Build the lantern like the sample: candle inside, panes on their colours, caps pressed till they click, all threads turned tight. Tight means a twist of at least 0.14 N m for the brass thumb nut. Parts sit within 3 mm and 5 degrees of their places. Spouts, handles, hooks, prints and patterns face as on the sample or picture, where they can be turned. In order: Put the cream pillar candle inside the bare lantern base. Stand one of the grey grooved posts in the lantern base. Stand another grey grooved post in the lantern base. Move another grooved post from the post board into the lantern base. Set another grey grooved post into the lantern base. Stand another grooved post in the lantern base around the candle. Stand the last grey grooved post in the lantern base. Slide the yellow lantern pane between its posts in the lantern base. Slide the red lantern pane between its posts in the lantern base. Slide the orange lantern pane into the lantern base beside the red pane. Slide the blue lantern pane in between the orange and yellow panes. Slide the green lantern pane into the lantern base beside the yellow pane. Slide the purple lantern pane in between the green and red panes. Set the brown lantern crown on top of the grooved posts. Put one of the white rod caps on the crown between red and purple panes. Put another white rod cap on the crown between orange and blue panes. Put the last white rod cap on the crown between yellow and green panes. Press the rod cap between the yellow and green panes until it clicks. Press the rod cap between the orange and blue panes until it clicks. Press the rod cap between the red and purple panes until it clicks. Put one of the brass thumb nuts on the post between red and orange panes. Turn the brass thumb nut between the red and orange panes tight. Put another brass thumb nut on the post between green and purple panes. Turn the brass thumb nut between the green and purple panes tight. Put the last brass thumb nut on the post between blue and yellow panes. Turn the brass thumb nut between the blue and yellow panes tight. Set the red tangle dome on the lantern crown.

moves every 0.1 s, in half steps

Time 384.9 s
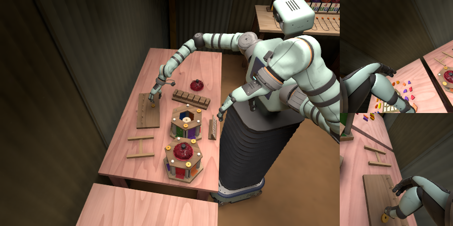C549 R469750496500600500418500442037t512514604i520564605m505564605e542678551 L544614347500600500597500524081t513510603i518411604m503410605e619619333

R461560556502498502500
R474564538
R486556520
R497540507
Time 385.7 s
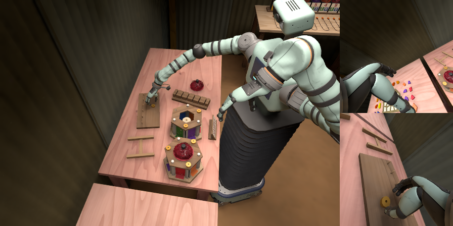C549 R462766505500600500419500441037t512514604i520564605m505564605e542691543 L544614347500600500597500524081t513510603i518411604m503410605e619619333

hold
hold
R502496498
R501496496
hold
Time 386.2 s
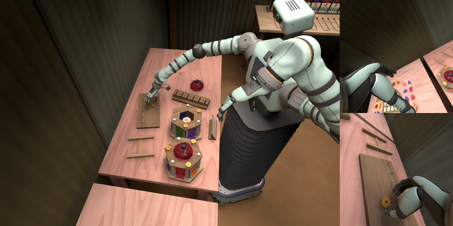C549 R462766505500600500419500441037t512514604i520564605m505564605e542691542 L544614347500600500597500524081t513510603i518411604m503410605e619619333

hold
hold
R504504501
R504512501
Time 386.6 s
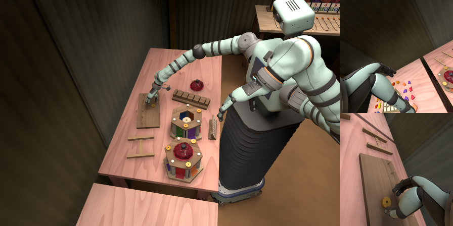C549 R462767505500600500419500441037t512514604i520564605m505564605e542692542 L544614347500600500597500524081t513510603i518411604m503410605e619619333

R502520500
R502526498t500502500i500498500m500497500
R502524500t500504500i500496500m500495500
R502516500t500504500i500496500m500495500
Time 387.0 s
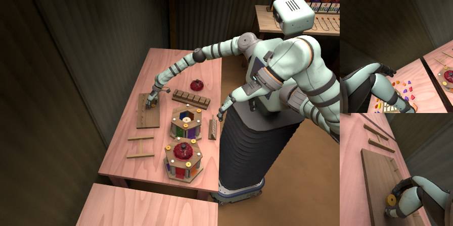C549 R462773505500600500419500441032t513516604i520562605m505561605e542696538 L544614347500600500597500524081t513510603i518411604m503410605e619619333

R504506501t500504500i500496500m500495500
Rt500504500i500496500m500495500
R502496500i500496500m500495500
Rt500503500i500496500m500495500
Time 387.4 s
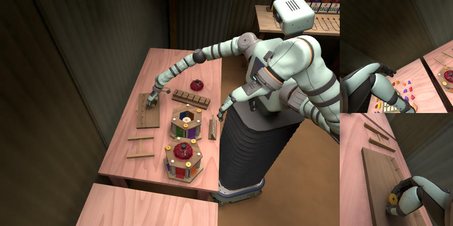C549 R462774505500600500419500441024t513520604i520557605m505555606e542697537 L544614347500600500597500524081t513510603i518411604m503410605e619619333

Rt500504500i500496500m500495500
Rt500499500i500496500m500500499
Ri500496500m500500499
Rt500504499i499500500m500497499
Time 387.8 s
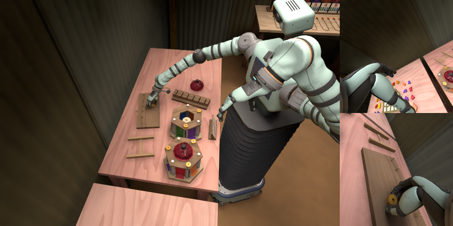C549 R462774505500600500419500441023t512519605i520554605m505554605e542697537 L544614347500600500597500524081t513510603i518411604m503410605e619619333

Rt501510498i499499499m500495499
Rt501509498
hold
R504498503t500508498i500497499m500495498
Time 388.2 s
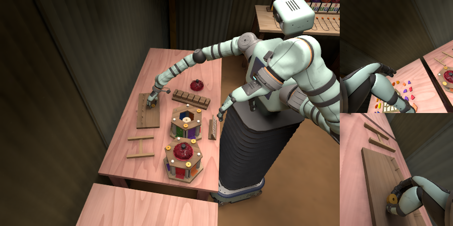C549 R462774505500600500419500441020t513521604i520555605m506554605e542697537 L544614347500600500597500524081t513510603i518411604m503410605e619619333

hold
Rt500508499
hold
Rm499494498
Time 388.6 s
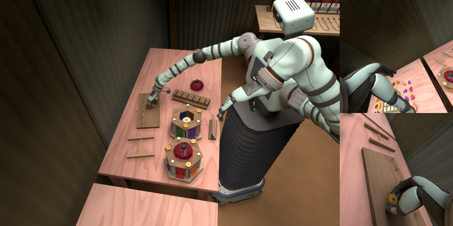C549 R462774505500600500419500441020t513521604i520554605m506553605e542697537 L544614347500600500597500524081t513510603i518411604m503410605e619619333

R504492501500498500500t500509498
R504482501500494500500
R504470499500486500500
R505460495500476500500t500510498
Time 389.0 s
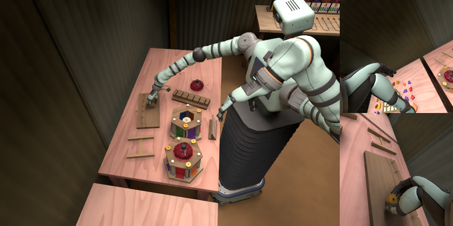C549 R462770505500600500424500435020t513521604i520554605m505553605e542695539 L544614347500600500597500524081t513510603i518411604m503410605e619619333

R509454494500468500500i499497500
R512452490500464500500e495480507
R517452487498464500500i500496499m500493497
R519456485498464500500t500510497
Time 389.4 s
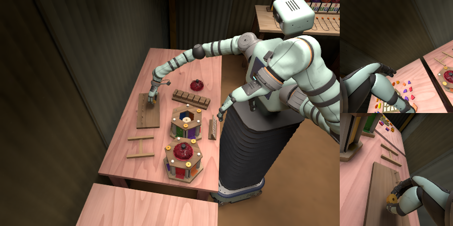C549 R465760502500600500444500417020t513522605i520554605m505553605e542692542 L544614347500600500597500524081t513510603i518411604m503410605e619619333

R522458482500464500500
R524460480500464500500
R527462477500464500500
R529464475500464500500
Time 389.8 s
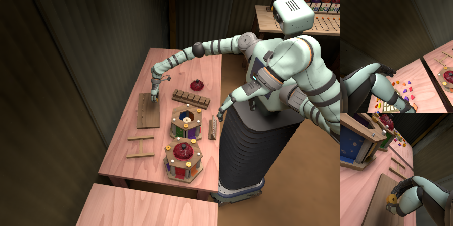C549 R470752497499600500468500405020t513521604i520554605m505553605e541689543 L544614347500600500597500524081t513510603i518411604m503410605e619619333

R532468473500464498500
R532470471500464498500
R533468468500464500500
R535468468498464500500
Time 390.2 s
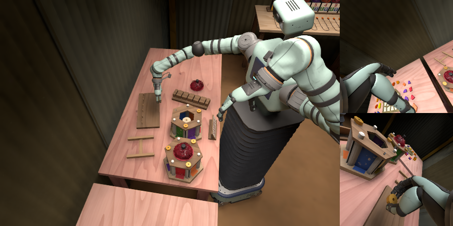C549 R476746491499600500495500400020t513521604i520554605m505553605e540687543 L544614347500600500597500524081t513510603i518411604m503410605e619619333

R537470468498464498500
R537470468500464498500
R535470468500464500500e488484486
R534472470500464500500
